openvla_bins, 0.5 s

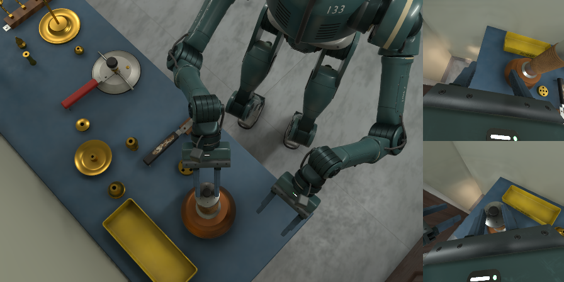R -10 121 996, 2 92 38, -100 2 0, 35. L 158 201 1051, -51 73 46, -73 -65 23, 72. Base. Camera 2047, -1 -32 -95

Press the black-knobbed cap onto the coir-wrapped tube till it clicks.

120 102 111 129 127 125 161 128 128 128 128 128 128 167 128 128 128
